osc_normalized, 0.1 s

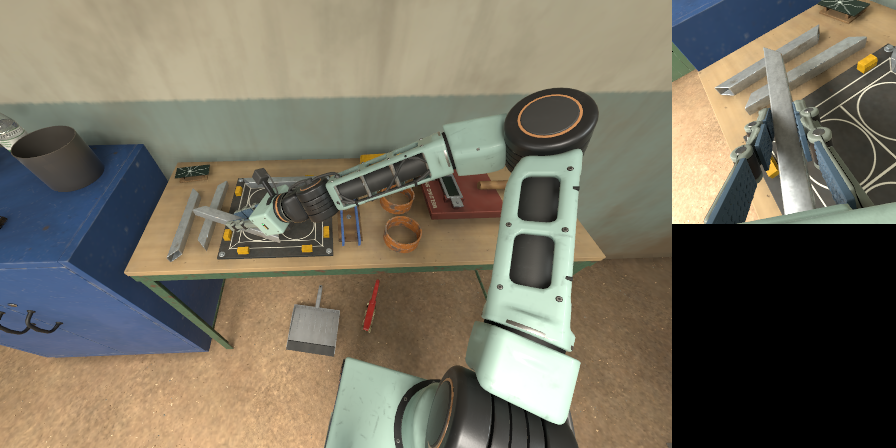R 347 506 914, 8 82 -57, 100 -9 0, 24. Base. Camera -7 154 1454, 59 16 -79, 26 -97 0

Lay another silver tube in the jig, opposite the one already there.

[0.004, -0.101, 0.002, 0.001, 0.001, 0.111, 0.78, 0.000, 0.000, 0.000]
